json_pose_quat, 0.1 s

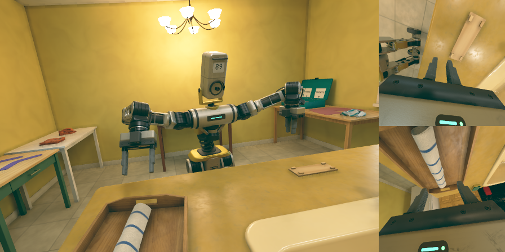R 565 -468 207, 56 -15 -82, 27 96 0, 72. L 399 271 181, 0 0 -100, 100 0 0, 22. Base. Camera 1116 -434 453, -94 25 -22, 27 96 -9
{"right": {"position": [0.565, -0.468, 0.207], "rotation": [0.301, 0.128, 0.944, -0.038], "gripper": 0.072}, "left": {"position": [0.399, 0.271, 0.181], "rotation": [0.002, 0.706, 0.708, -0.001], "gripper": 0.022}, "base": [0.000, 0.000, 0.000]}

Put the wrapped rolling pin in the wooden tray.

{"done": true}
